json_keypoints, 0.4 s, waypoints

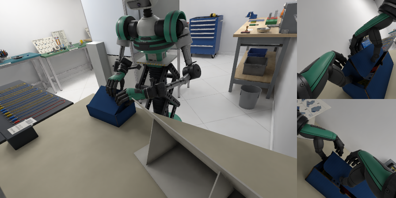R 496 43 923, 44 9 -89, 87 18 45, 52, tips 15 13 124, 21 81 125, 5 80 125, -13 81 121, -27 83 109. L 532 110 907, 35 -65 -68, -57 43 -70, 41, tips 16 -21 124, 21 -77 125, 4 -77 125, -12 -72 121, -27 -74 109. Base. Camera 1019 653 1333, -69 -52 -51, -54 83 -11
{"right": {"points": [442.5, 32.0, 1030.1, 464.0, 36.4, 906.7, 527.3, 49.7, 939.4], "thumb": [14.6, 13.3, 123.9], "index": [21.3, 81.3, 125.0], "middle": [4.5, 80.2, 125.3], "ring": [-12.7, 80.8, 121.5], "little": [-27.4, 82.8, 108.9]}, "left": {"points": [490.4, 187.3, 988.7, 514.5, 123.1, 885.6, 549.1, 96.6, 928.4], "thumb": [16.5, -20.9, 123.7], "index": [20.8, -77.1, 125.4], "middle": [4.4, -77.0, 124.8], "ring": [-12.3, -72.0, 121.3], "little": [-27.5, -74.3, 109.3]}, "base": [0.0, 0.0, 0.000]}

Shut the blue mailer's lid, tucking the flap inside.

{"right": {"points": [445.6, 31.5, 1016.1, 467.1, 35.8, 894.1, 522.2, 47.4, 920.0], "thumb": [13.8, 15.4, 124.9], "index": [21.3, 80.5, 125.0], "middle": [3.5, 80.2, 125.3], "ring": [-12.7, 78.8, 121.4], "little": [-27.4, 80.8, 108.9]}, "left": {"points": [491.8, 186.7, 984.5, 511.6, 125.2, 876.8, 554.1, 93.0, 928.7], "thumb": [14.4, -11.0, 124.7], "index": [20.8, -79.8, 125.3], "middle": [4.4, -80.0, 125.8], "ring": [-12.3, -81.0, 121.3], "little": [-27.5, -82.3, 109.3]}, "base": [0.1, 0.0, 0.000]}
